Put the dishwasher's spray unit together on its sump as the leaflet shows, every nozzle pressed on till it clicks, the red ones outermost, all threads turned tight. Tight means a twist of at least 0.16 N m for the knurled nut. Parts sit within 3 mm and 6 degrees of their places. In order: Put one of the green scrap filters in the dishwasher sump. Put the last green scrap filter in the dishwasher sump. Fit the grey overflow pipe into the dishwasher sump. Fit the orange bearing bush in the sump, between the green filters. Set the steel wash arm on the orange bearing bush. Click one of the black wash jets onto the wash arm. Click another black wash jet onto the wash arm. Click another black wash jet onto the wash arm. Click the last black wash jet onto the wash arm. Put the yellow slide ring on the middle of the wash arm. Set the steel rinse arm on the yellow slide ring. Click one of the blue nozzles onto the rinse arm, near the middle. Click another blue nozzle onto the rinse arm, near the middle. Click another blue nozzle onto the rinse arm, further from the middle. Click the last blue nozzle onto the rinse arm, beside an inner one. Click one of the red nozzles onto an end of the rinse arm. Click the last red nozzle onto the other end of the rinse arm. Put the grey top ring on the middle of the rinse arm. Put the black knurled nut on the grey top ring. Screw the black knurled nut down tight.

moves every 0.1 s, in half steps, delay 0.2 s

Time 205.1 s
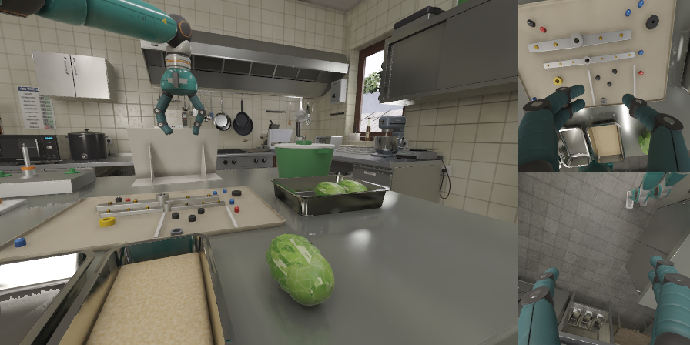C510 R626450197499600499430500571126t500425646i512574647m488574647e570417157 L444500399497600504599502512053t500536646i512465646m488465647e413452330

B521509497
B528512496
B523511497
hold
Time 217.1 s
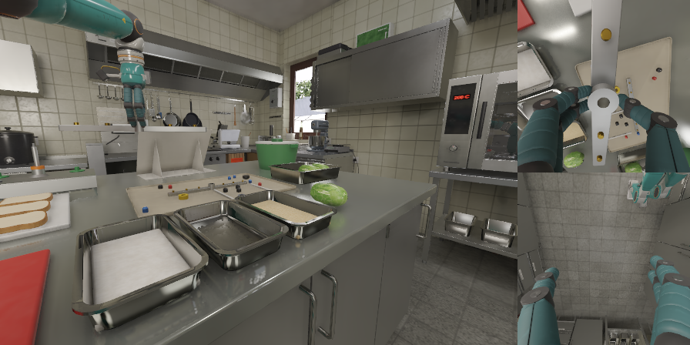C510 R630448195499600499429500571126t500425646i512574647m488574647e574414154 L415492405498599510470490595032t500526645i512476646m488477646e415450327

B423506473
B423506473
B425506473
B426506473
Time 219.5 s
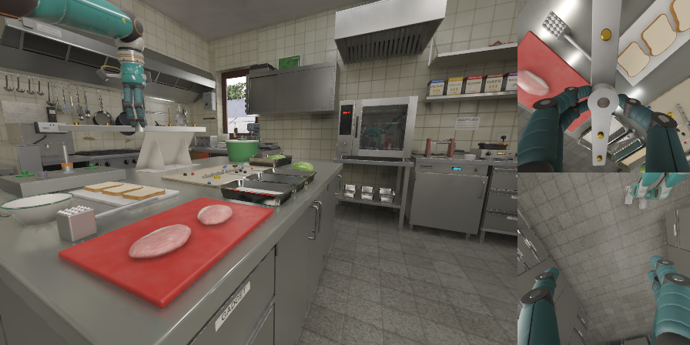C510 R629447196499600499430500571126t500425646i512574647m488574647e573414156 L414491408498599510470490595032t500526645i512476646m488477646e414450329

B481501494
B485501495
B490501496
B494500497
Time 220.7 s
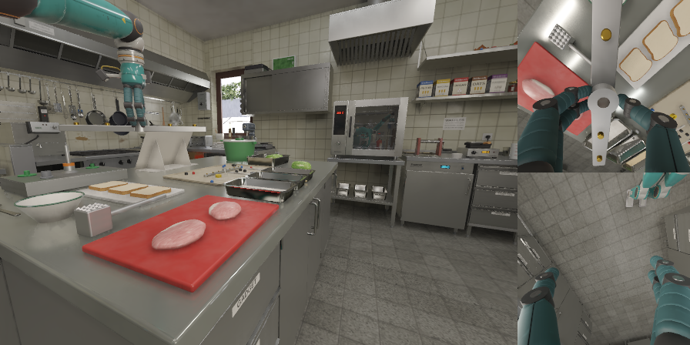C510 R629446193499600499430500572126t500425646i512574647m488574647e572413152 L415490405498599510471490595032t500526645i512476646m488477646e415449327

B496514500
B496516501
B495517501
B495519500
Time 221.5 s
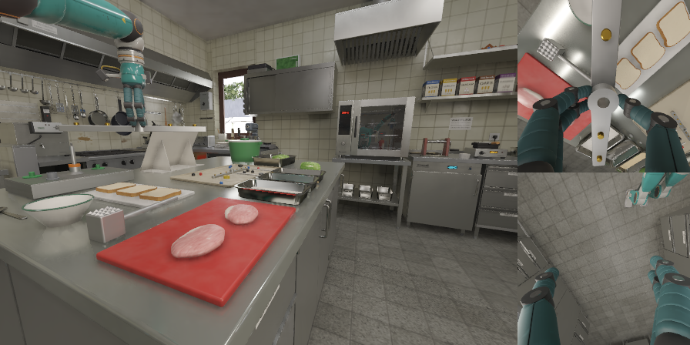C509 R629446195499600499429500571126t500425646i512574647m488574647e573412154 L413490406498599510470490595032t500526645i512476646m488477646e413448327

B493527501
Li500512497 B492528501
B492530500
B492531500
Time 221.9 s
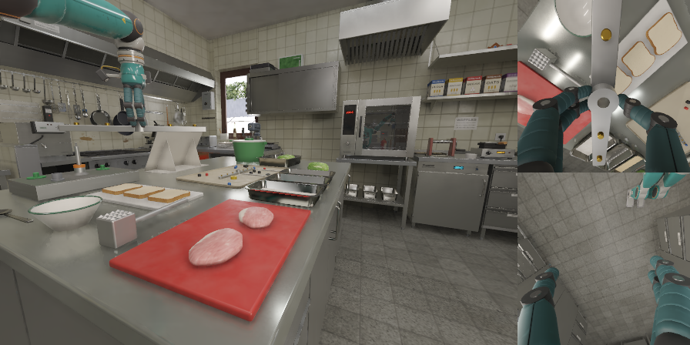C510 R632450200499600499429500571126t500425646i512574647m488574647e577416158 L415494410498599510470490595032t500526645i512476646m488477646e417452330

B491532500
B491533500
B491534500
B490535501
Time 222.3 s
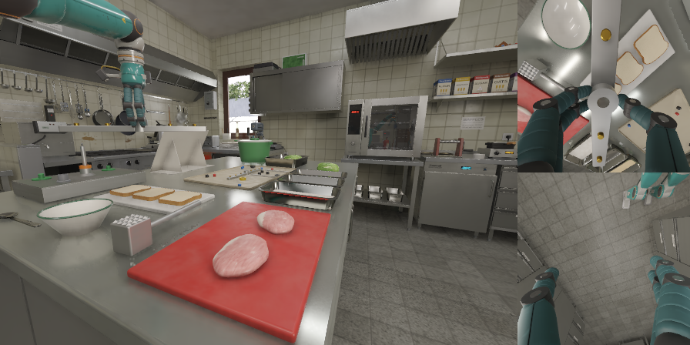C510 R629448196499600499430500571126t500425646i512574647m488574647e574414154 L413492406498599510470490595032t500526645i512476646m488476646e415450327

B490537501
B490538501
B490538500
B490538500
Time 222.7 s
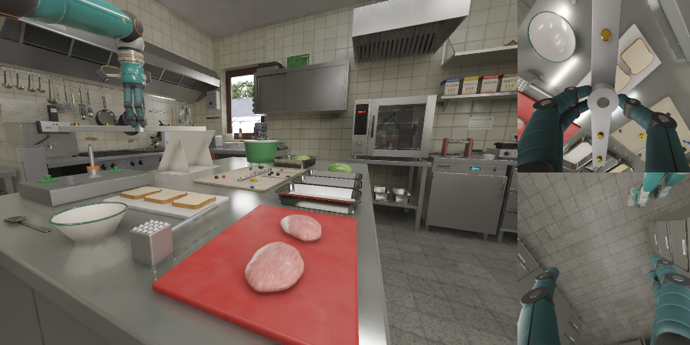C510 R630448199499600499429500570126t500425646i512574647m488574647e576414156 L413492408498599510469490595032t500526645i512476646m488476646e415450328

B489539500
B489540501
B489540501
B489541500
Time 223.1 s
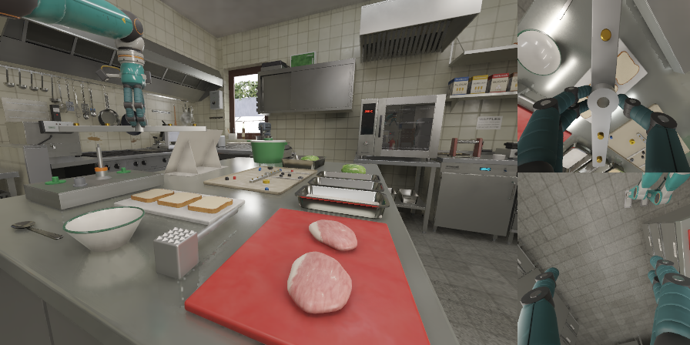C509 R627442195499600499430500571126t500425646i512574647m488574647e572409153 L411486406498599510470490595032t500526645i512476646m488476646e413445326

B489541500
B489541500
B489541501
B489541501
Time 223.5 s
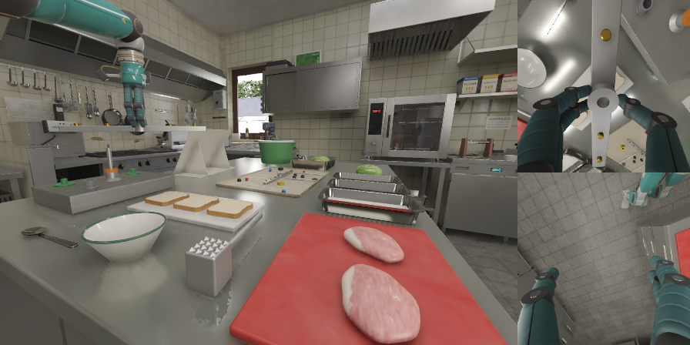C510 R629448197499600499430500571126t500425646i512574647m488574647e572414156 L414492408498599510470490595032t500526645i512476646m488476646e413450330

B489541501
B489541500
B489541500
B489540500
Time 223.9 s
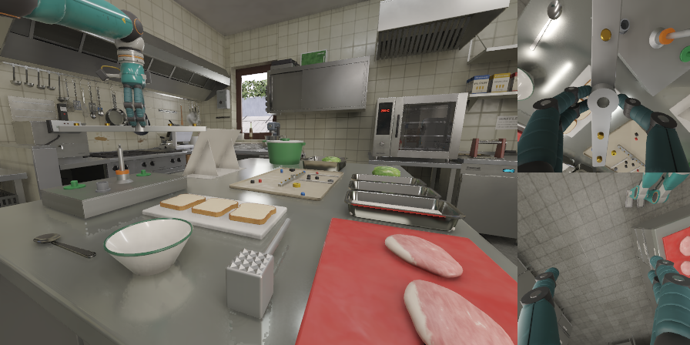C510 R628445198499600499429500571126t500425646i512574647m488574647e574412155 L411490407498599510469490595032t500526645i512476646m488476646e414448327

B489539501
B489539501
B490539500
B490539500
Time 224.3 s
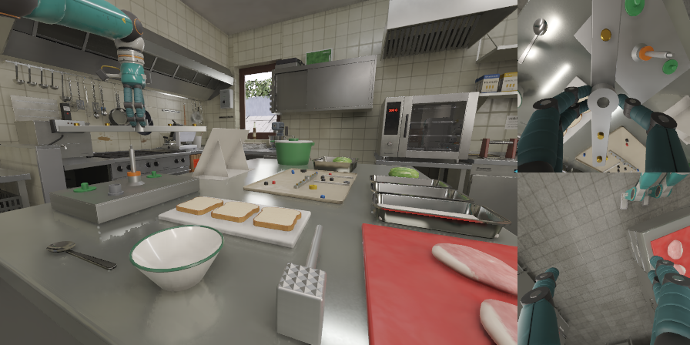C510 R628447195499600499430500571126t500425646i512574647m488574647e573413153 L413491406498599510470490595032t500526645i512476646m488476646e415449327

B490538500
B490536501
B490535501
B490534500
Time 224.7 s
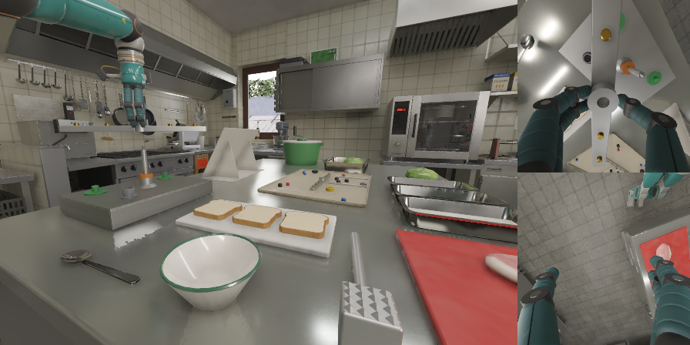C510 R630447199499600499429500570126t500425646i512574647m488574647e576413156 L412491407498599510469490595032t500526645i512476646m488476646e415449327

B491533500
B492532500
B492532501
B492530501
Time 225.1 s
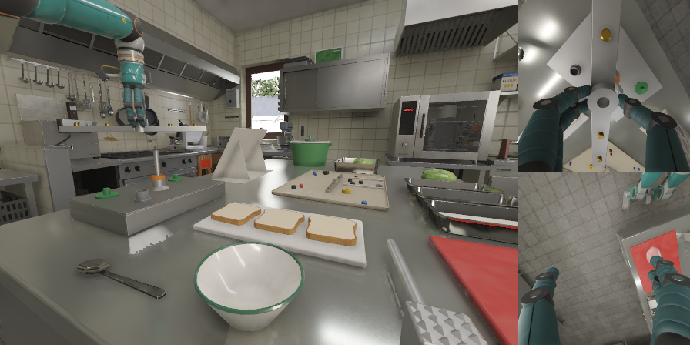C510 R629446195499600499429500571126t500425646i512574647m488574647e574413153 L413490406498599510470490595032t500526645i512476646m488476646e415449326

B492528500
B492527500
B493526500
B494524500
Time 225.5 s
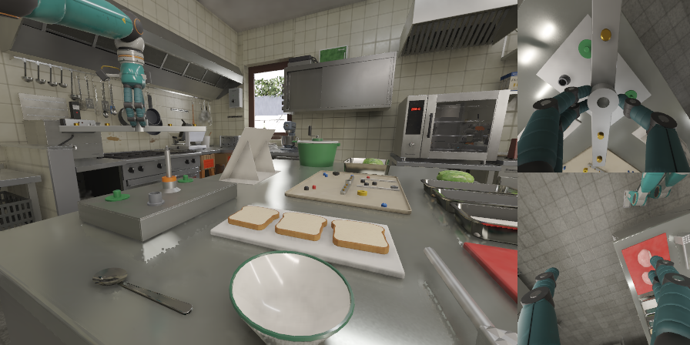C510 R631444194499600499429500571126t500425646i512574647m488574647e575411153 L415489404498599510470490595032t500526645i512476646m488476646e415447326

B494522500
B494521501
B495519501
B495518500
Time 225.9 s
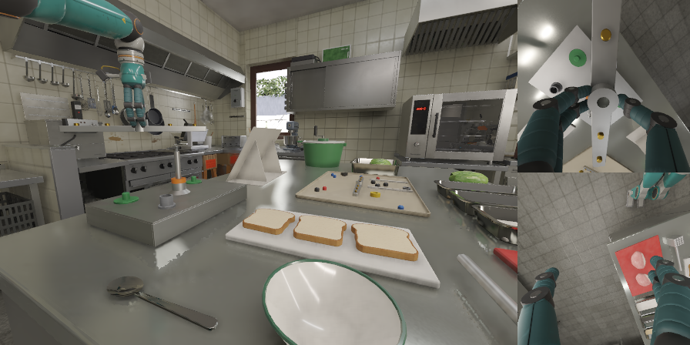C510 R629446195499600499430500571126t500425646i512574647m488574647e573413154 L414490406498599510470490595032t500526645i512476646m488476646e414449328

B496516500
B496514500
B497512500
B497510500
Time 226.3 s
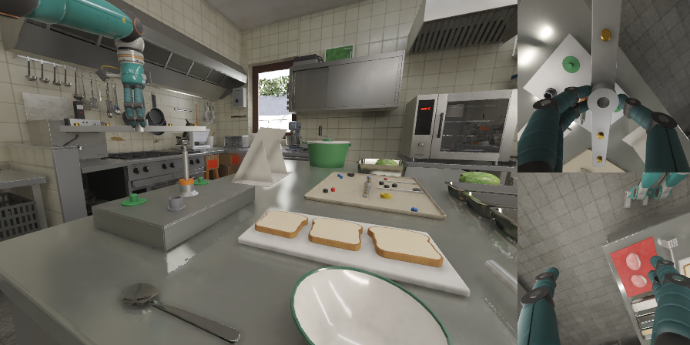C511 R630448191499600499429500571126t500425646i512574647m488574647e574414149 L413492401498599510470490595032t500526645i512476646m488476646e415450322

B498509500
B498507500
B499505500
hold
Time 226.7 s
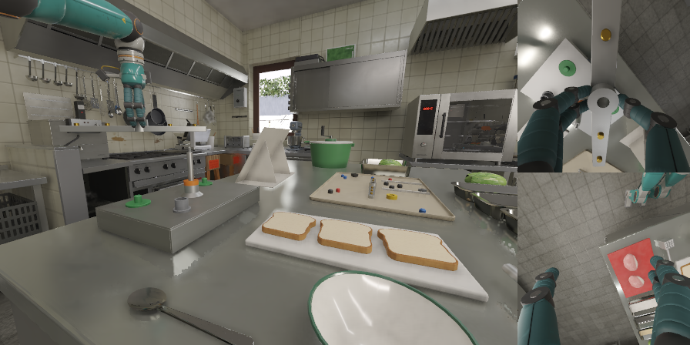C510 R629445196499600499430500571126t500425646i512574647m488574647e573412154 L413489406498599510470490595032t500526645i512476646m488476646e414448327

B500501500
hold
hold
hold
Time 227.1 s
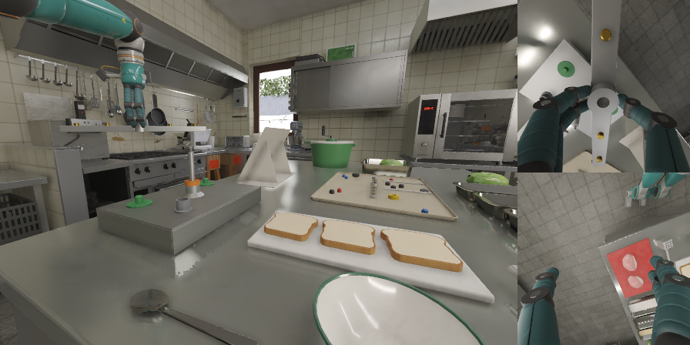C510 R629445195499600499430500571126t500425646i512574647m488574647e573412154 L414489406498599510470490595032t500526645i512476646m488476646e414448327

L510494500500492500500
L522488498500484500500
L534490498500476500500
L538496500500468500500
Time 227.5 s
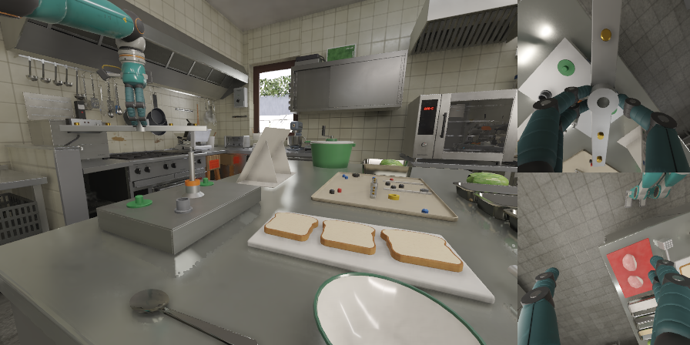C510 R629445195499600499430500571126t500425646i512574647m488574647e573412154 L415489406498599510466490594032t500526645i512476646m488476646e414447328

L540502500500464500500
L540504500500464500500
L540504500500464498500
L542504498500464498500
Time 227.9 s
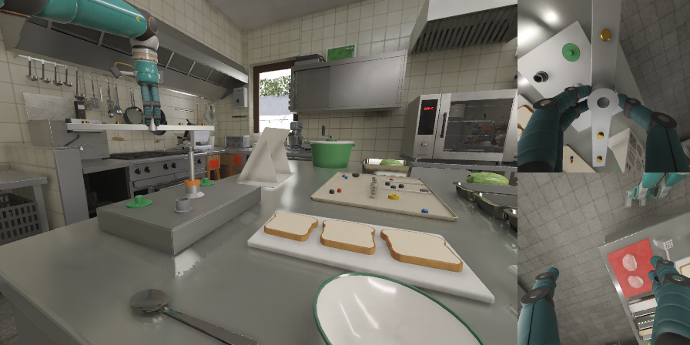C510 R629445195499600499430500571126t500425646i512574647m488574647e573412154 L423489406495599509445490583032t500526645i512476646m488476646e416447328

L540506498500466500500
L540510500500466500500
L538512500500466500500
L536512498502466500500
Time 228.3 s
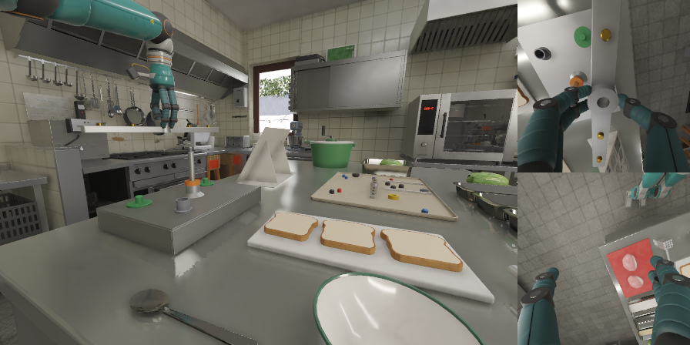C510 R629445195499600499430500571126t500425646i512574647m488574647e573412154 L432490406494599508425490566032t500526645i512476646m488476646e419447330

L528514498502474500500
L520514498500482500500
L510508500500490500500
hold
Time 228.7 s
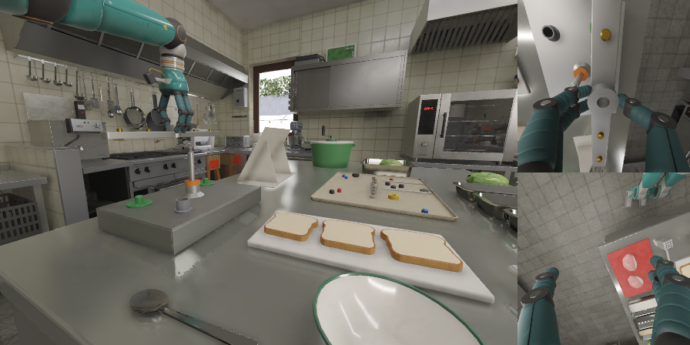C510 R629445195499600499430500571126t500425646i512574647m488574647e573412154 L439494406492599507413489548032t500526645i512476646m488476646e422448331

hold
hold
hold
L520502490498500500500
L540504482
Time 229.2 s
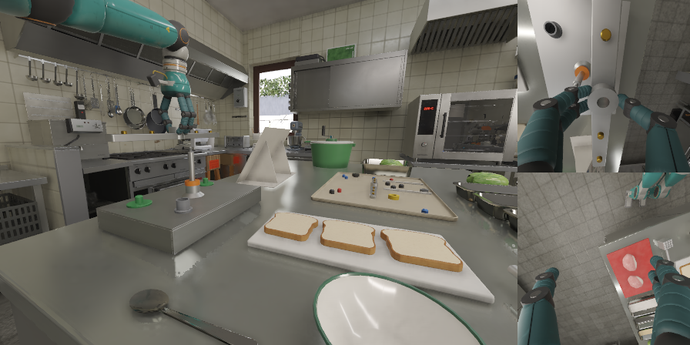C510 R629445195499600499430500571126t500425646i512574647m488574647e573412154 L440494406492599507411489545032t500526645i512476646m488476646e423448331

L550506478498502498500
L546506480496502498500
L530516486
L512526494
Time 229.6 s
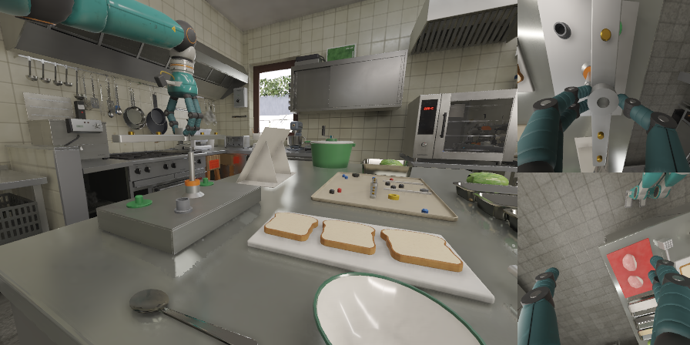C510 R629445195499600499430500571126t500425646i512574647m488574647e573412154 L447496403492600506412490546032t500526645i512476646m488476646e423448331

L500524500
L498514500
L500510500
L500510500
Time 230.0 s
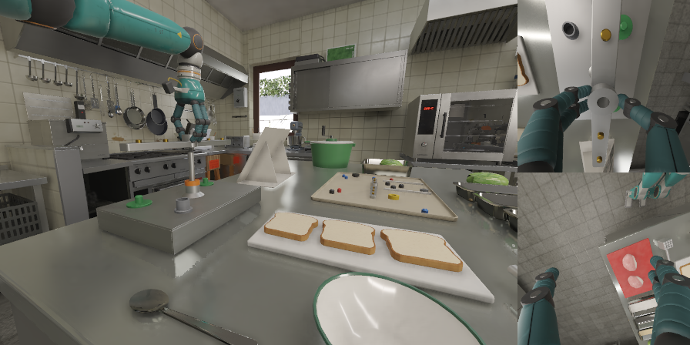C510 R629445195499600499430500571126t500425646i512574647m488574647e573412154 L450500401492600505412491546032t500526645i512476646m488476646e423449331

L500510500
L500508498
L500508498
L500508500
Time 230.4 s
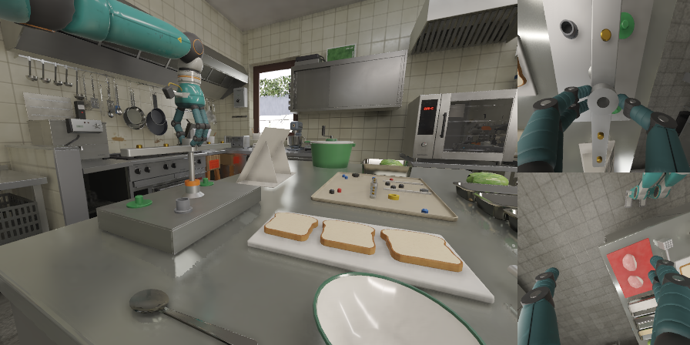C510 R629445195499600499430500571126t500425646i512574647m488574647e573412154 L450503401493600505412491546032t500526645i512476646m488476646e422450332

L500506500
hold
hold
hold
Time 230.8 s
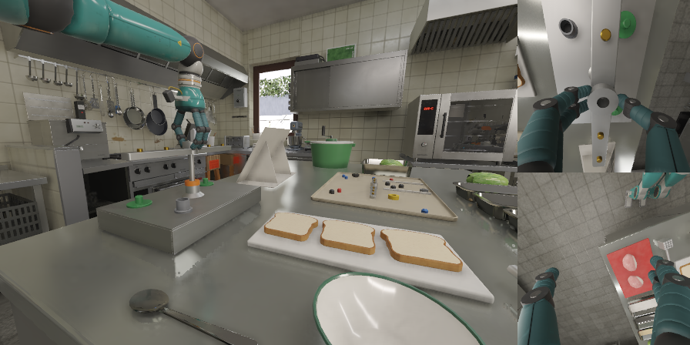C510 R629445195499600499430500571126t500425646i512574647m488574647e573412154 L450505401493600505412491546032t500526645i512476646m488476646e422451332

L498516500
L500532500
L500540500
L500540500
